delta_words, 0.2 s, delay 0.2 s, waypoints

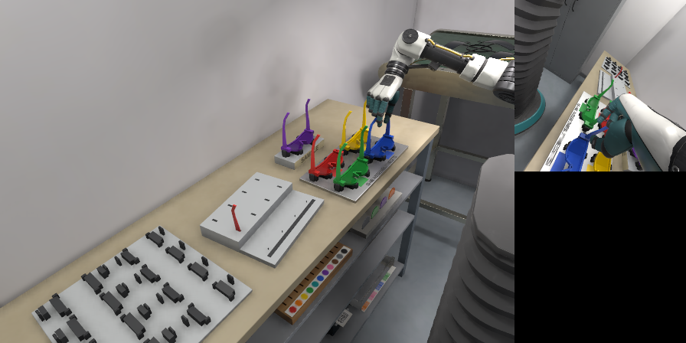R 346 543 1019, -8 99 -13, -70 -15 -70, 14, tips 15 26 124, 15 67 125, 6 44 78, -10 40 66, -22 39 60. Base. Camera 697, -5 56 82, 100 9 0

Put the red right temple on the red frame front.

R left 21 up 39 near 9 tipaway 0 close 1t500499500i499500499m500499499r500500500l500500500 B500499500
